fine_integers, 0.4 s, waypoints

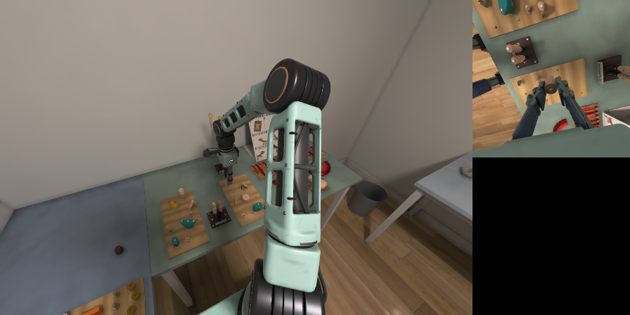R 531 -101 160, 1 -2 -100, 100 0 1, 26. Base. Camera -3 100 767, 70 -32 -64, -41 -91 0
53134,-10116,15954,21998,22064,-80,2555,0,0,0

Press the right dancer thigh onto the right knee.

47394,-2460,20061,22079,22141,-119,0,3,0,0
